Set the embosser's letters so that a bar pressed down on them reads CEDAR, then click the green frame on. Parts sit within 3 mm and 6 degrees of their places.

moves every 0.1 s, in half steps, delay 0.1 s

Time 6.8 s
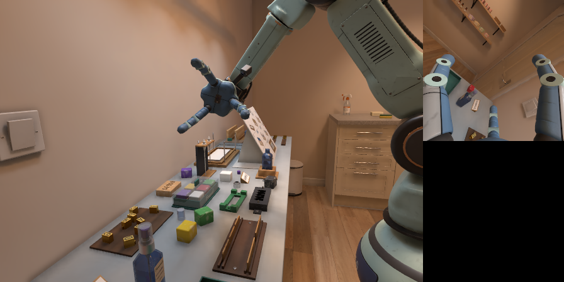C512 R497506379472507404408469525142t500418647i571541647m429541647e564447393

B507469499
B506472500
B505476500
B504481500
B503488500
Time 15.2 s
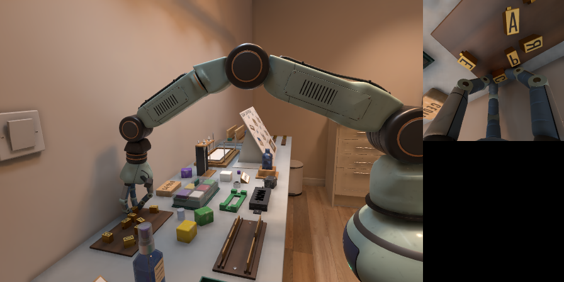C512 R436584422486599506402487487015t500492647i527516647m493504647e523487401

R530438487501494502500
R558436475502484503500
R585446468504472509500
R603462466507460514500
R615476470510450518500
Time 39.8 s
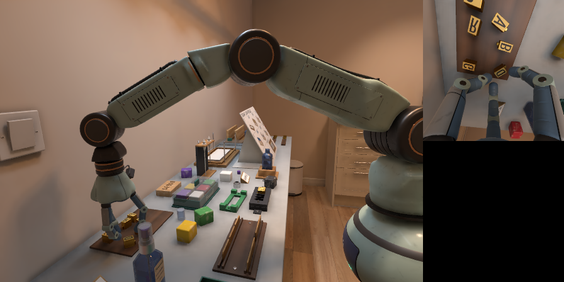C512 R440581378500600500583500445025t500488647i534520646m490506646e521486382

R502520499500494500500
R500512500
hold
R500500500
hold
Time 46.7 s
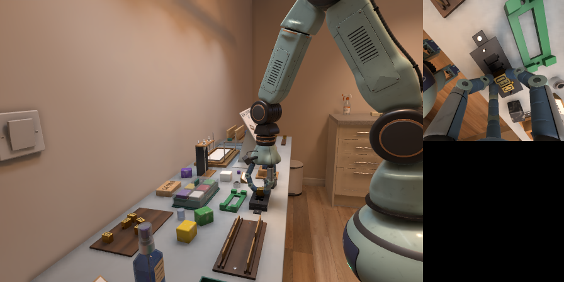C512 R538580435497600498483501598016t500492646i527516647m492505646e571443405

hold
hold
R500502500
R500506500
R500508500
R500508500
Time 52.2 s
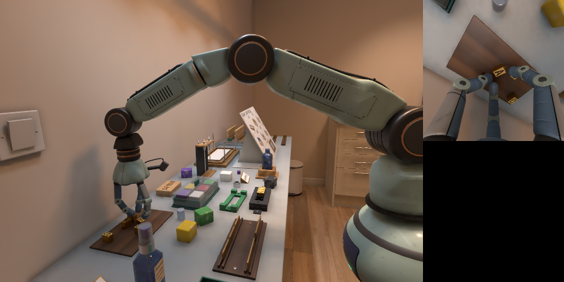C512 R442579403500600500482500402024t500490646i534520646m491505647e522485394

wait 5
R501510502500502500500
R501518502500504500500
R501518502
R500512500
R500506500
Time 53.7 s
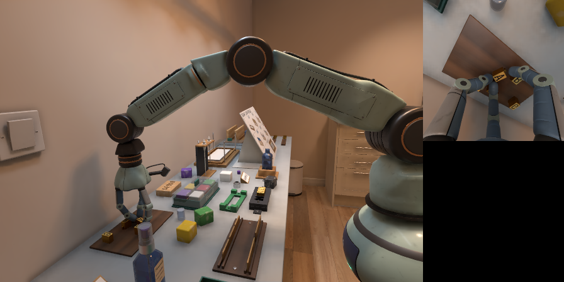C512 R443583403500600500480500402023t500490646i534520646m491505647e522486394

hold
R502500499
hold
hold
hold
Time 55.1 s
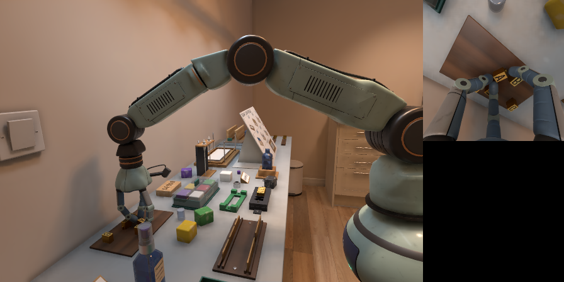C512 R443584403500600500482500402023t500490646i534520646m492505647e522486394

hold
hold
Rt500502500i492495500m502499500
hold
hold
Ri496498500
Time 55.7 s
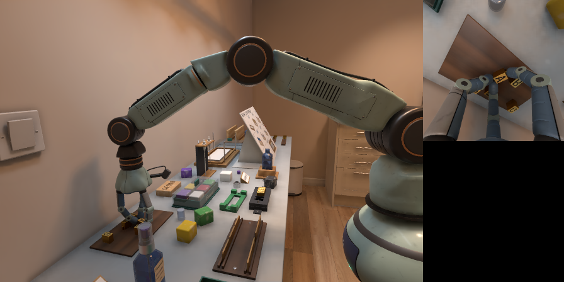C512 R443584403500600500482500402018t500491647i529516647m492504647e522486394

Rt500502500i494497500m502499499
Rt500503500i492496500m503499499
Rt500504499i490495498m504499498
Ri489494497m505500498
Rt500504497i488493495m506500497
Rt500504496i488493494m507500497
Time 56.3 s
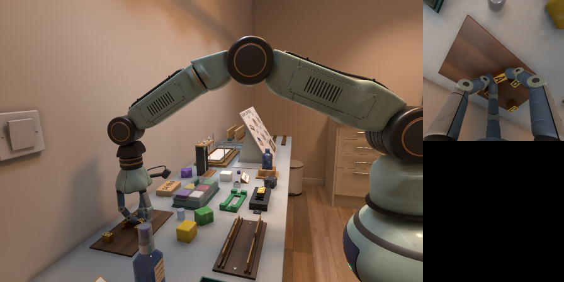C512 R443584403500600500482500402016t500492647i527516648m492504647e522486394

hold
hold
R500476500t500500501i499499500m501500500
R507450503501502502500t500501502i498498500m502500500
R537434511502518506500
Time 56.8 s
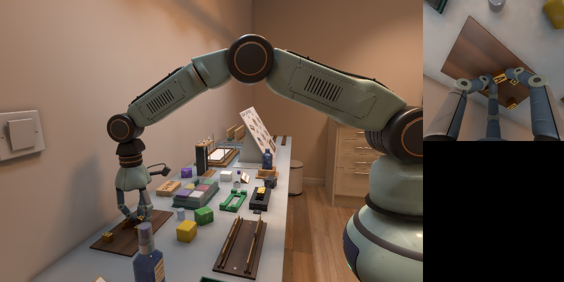C512 R444579403499600500481500402017t500491647i528516647m492504647e523483393

R567434520501536512500t500503501i495496499m504501499
R585448524499554520500t500503499i493495498m505501498
R587468525498568526500t500503497i491495497m505500497
R586484523494574526500
R584492523491574526500
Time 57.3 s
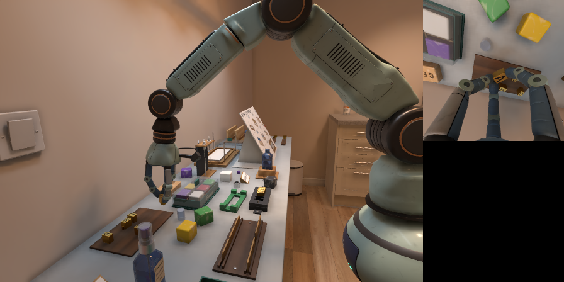C512 R464567409480598503435489425016t500492647i528516647m493505647e546456395

R584494523490576521500t500500499i497499499m500499500
R584496523487576516500i496499499
R584498523482576510500i494498498m501499500
R583500526479576505500i492497498m502499500
R583500526479578502500t500503500i491495498m504500500
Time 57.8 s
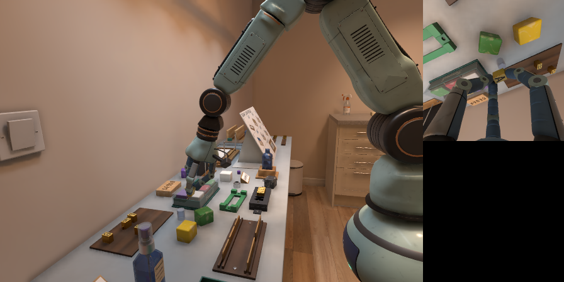C512 R487567416470595508405471489017t500491647i527516647m492503647e563444394

R582500524479578502500t500504500i491494497m505501499
R584500523480578499500
R583500526481578496500
R580502525479576490500
R579504526478576486500
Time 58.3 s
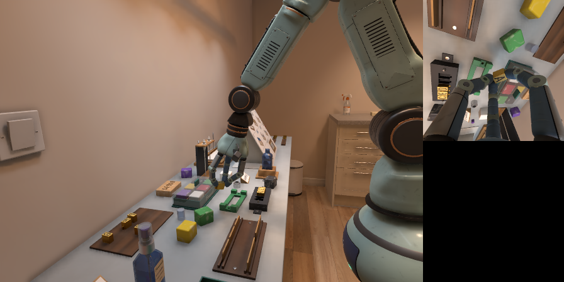C512 R510567423478597508424477561016t500491648i527516647m492504648e574440394

R579506526480576482500
R581510527482576481500t500501498i499498500m502501498
R587520528485564481500t500501496i499498499m503501496
R584530527489548484500t500502495i497497498m504502495
R561538519493530490500t500502496i495496498
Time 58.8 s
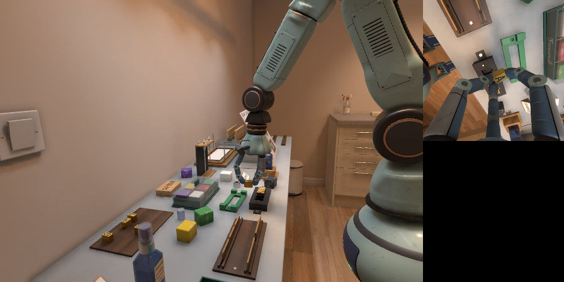C512 R533572430496600500473499596017t500492645i529516647m493504645e576440398

R530538508498512497500t500502498i492495497m504501498
R512524504t500502502i490495497m504500501
hold
hold
hold
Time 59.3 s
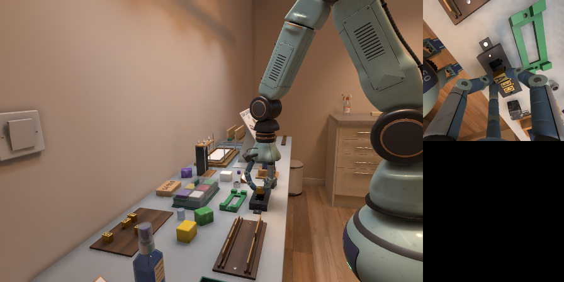C512 R537577431497600499479500598016t500492646i528516647m493505647e574441401

hold
hold
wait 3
R499504498502504499500
R499508498503508498500
R499512498
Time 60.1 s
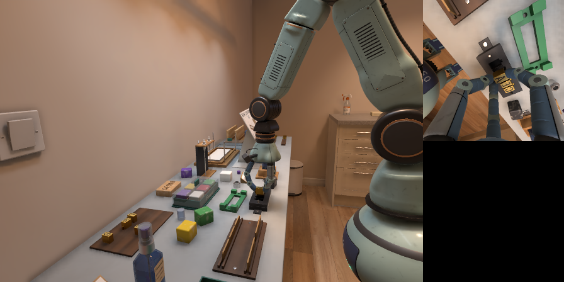C512 R537578431498600500481499598016t500492647i528516647m493505647e573442401

R502516499
R502512499
R500506500
R500504500
R500504500
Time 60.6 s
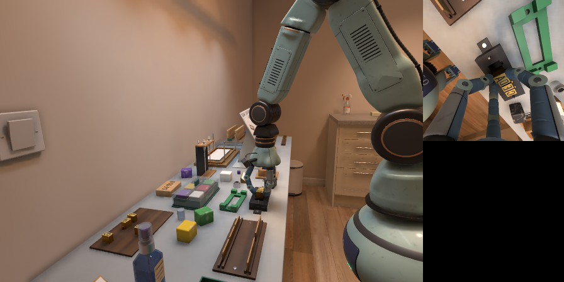C512 R537581431498600501482499598016t500492647i528516647m493505647e571443403

hold
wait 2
R500500500
R500504500
R500508500
R500508500
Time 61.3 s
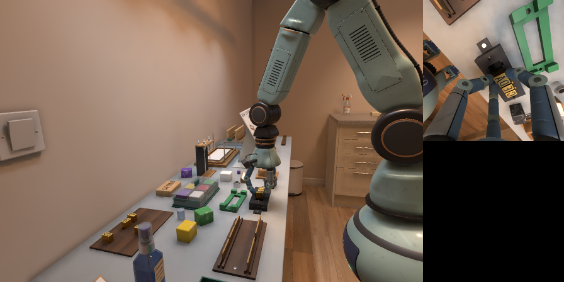C512 R537582431498600501482499598016t500492647i528516647m493505647e570443403

hold
R500502500
hold
hold
Rt500501500i498499500m501499500
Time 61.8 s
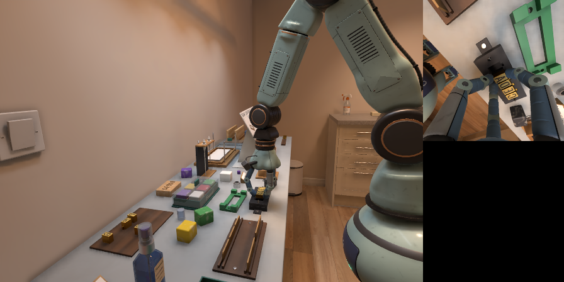C512 R537583431498600501482499598016t500492647i528516647m493505647e570444404

Rt500493500i510506500m497501500
Rt500490500i516509499m496503500
Rt500490499i517510498m495504500
Rt500499500i503502500m499502500
Rt500504500i495497500m501500500
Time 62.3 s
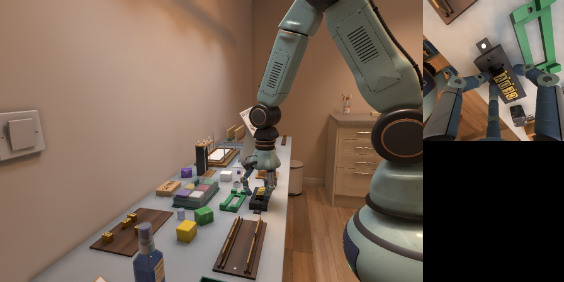C512 R537583431498600501482499598038t500482646i543525646m489507647e570444404

Rt500506500i492495501
Ri494497500m501499500
Rt500502500
hold
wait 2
R497476499
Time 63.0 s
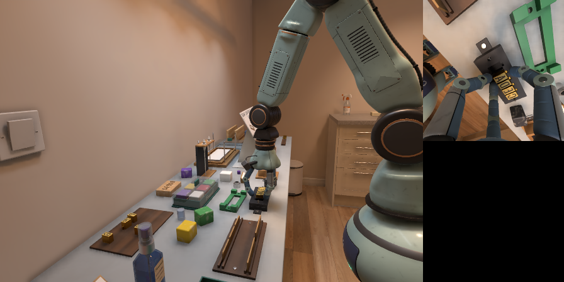C512 R537583431498600501482499598026t500488646i535520646m490506647e570444404

R491450497500498500500
R462438490502492503500
R430438483506482508500
R403454475511468516500
R389472469517456525500
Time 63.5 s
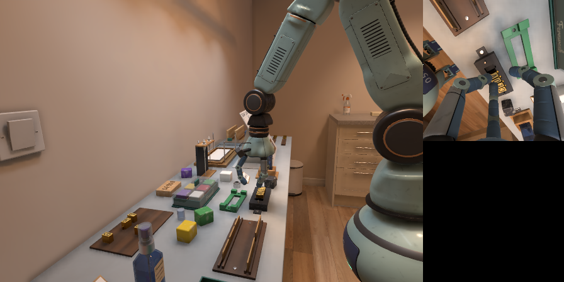C512 R526569428494600504472495596026t500488646i535520646m490506647e576439395

R385486467519448528500
R381492468519444528500
R379498469517446518500
R379502469515446507500
R378502467512446504500
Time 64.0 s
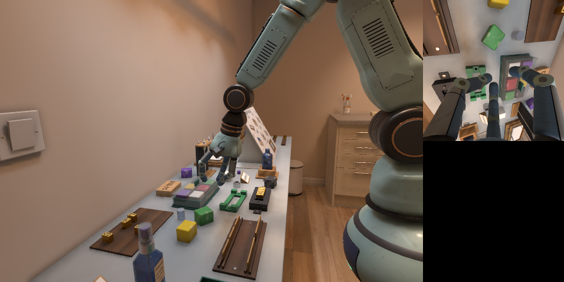C512 R493565419471595511434471569026t500488646i535520646m490506647e566443394

R379502469512446499500
R378504470509444489500
R376506471504446478500
R379512472501450470500
R387518473500454464500
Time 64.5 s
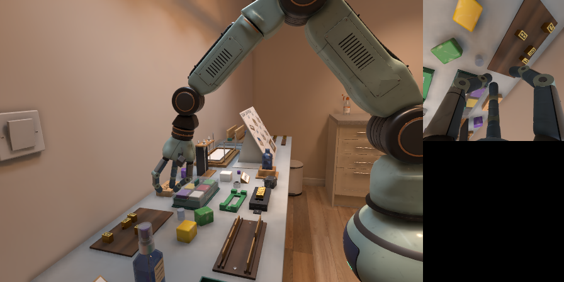C512 R460566411478598505406478525026t500488646i535520646m490506647e541460395

R395528475499462470500
R401540476497470478500
R431546484497482488500
R466546492
R487530499501500502500
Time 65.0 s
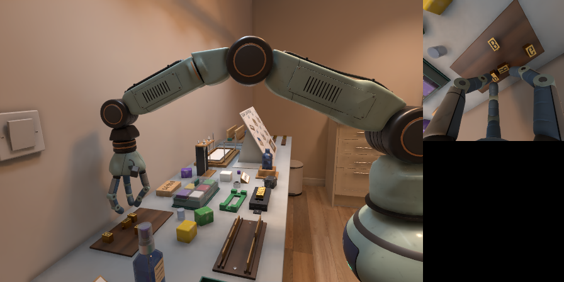C512 R437576405501600500400501498026t500488646i535520646m490506647e520491394

R496512501501500502500
hold
R500500500
Rt500502500m501499500
hold
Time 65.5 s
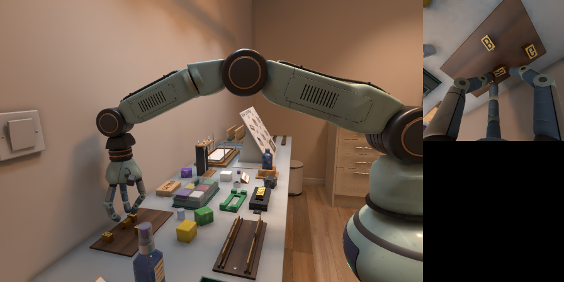C512 R437579404500600500400500498026t500488646i535520646m490506647e519492394

Rm501499500
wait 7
R499508498500498500500
R499516496500496500500
R499516496
R499512498
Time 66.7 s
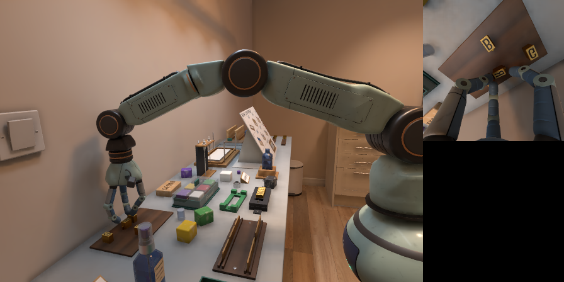C512 R436581404500600500400500496024t500490646i535520646m491505647e519493394

R500508500
R500504500
R499502498
R498502494
R497502492
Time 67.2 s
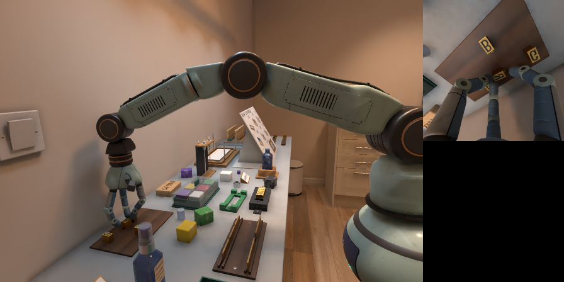C512 R436582404500600500400500496023t500490646i535520646m492505646e518494393

R495502493
R495502493
R497502492t500499501m500501501
hold
Rm501502501
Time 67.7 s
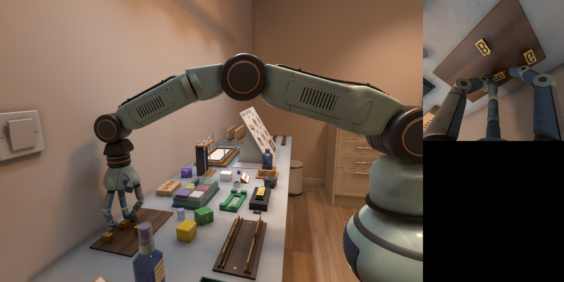C512 R435582402500600500400500496024t500490647i535520646m491504647e518495393

R499502498m502503500
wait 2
Rt500501499m500500499
Rt500501498
Rt500502498
Rm501500499
Rt500501500
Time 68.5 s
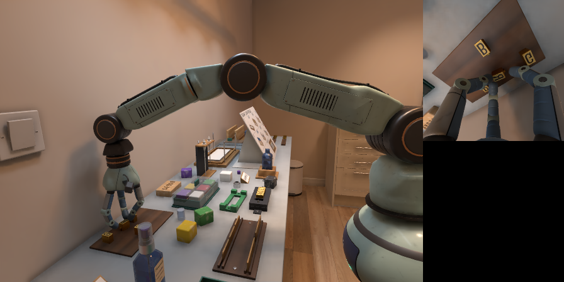C512 R435582402500600500400500496023t500491645i535520646m491505646e518495393

R501502502500504500500t500499501m502501500
R503504505500508500500
R502510503
R503512501500502500500
R502508499m499499501
hold
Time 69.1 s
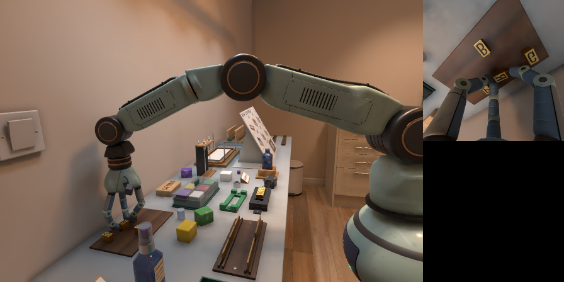C512 R436584402500600500400500500023t500490646i535520646m492506646e518495393

hold
hold
Rm500500499
hold
hold
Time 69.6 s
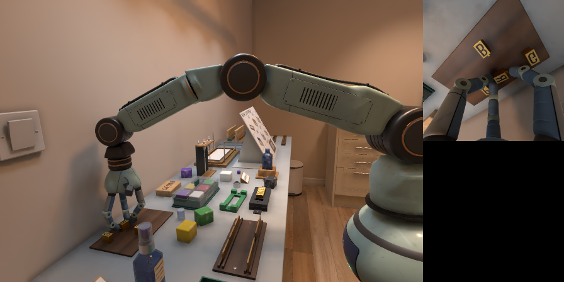C512 R436584402500600500400500500023t500490646i535520646m492505646e518495393

hold
hold
Rt500502500i492495500m501499500
hold
Ri493496500
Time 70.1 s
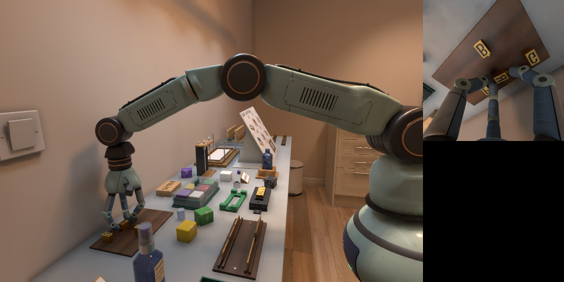C512 R436584402500600500400500500020t500491646i531518646m492505646e518495393

Ri495497500
Rt500501500i493496499m501500500
Rt500502500i490494499
Ri489493498m502500501
Rt500503499i488492497m503499500
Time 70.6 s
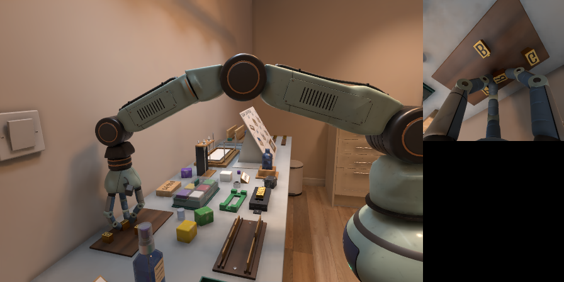C512 R436584402500600500400500500017t500491647i527516648m492504647e518495393

R499502503i488492496m505499500
Rt500504497i488492494m506500499
hold
hold
R503478501
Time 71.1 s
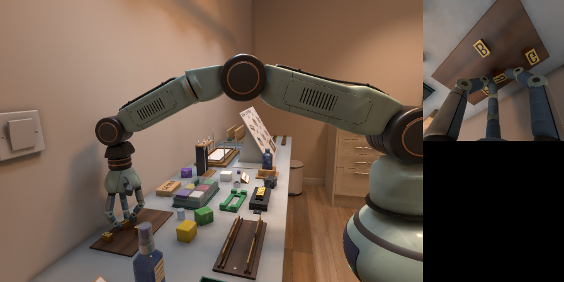C512 R436584402500600500400500500015t500491647i527515647m493503648e518495393

R508452502500502500500t500502500i499500500m500502497
R534432508501508504500t500503500i498500500m500503496
R565430516501516512500t500504500i497500500m499504497
R587444521501528523500t500504499i494498499m501502497
R600466521501536530500i492495497m503500499
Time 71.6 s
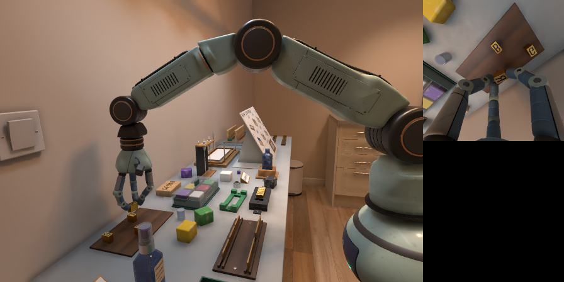C512 R448569406490599501401490513017t500493647i528518648m492506644e532470394

R611482524500542532500t500501497i491492496m504498501
R620490527497548534500
R624496529494550526500
R626498528491550511500t500500501i498498500m502499501
R620500527488550503500t500501501i496499500
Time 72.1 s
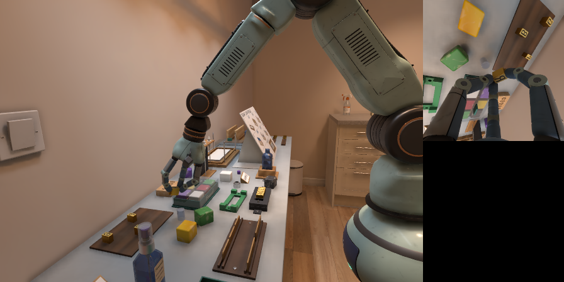C512 R479566413467594508422468553017t500491646i528515647m492504647e560446394

R621502528487552499500t500503501i495499499m503500500
R621502528485552493500t500504500i492498499m504500500
R620502530483552482500t500505498i491497497m505500498
R618506531480550475500t500506497i490495497m506500497
R614512531480548470500
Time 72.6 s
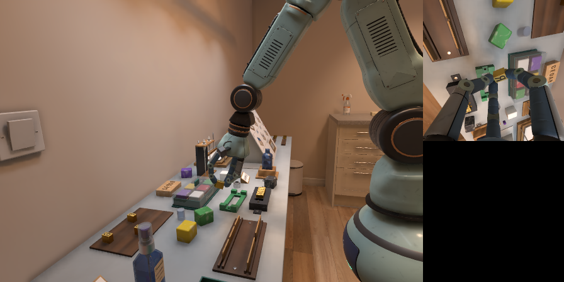C512 R512566421479597508455483588016t500492648i527517647m492504648e576439393

R610520529482542471500
R600530526487530477500t500499499i499496499m501500498
R573536518493518486500t500498498i498494498m502499497
R541540511497508492500t500498497i497493497m502499497
R517532503t500499497i494493496m503499497
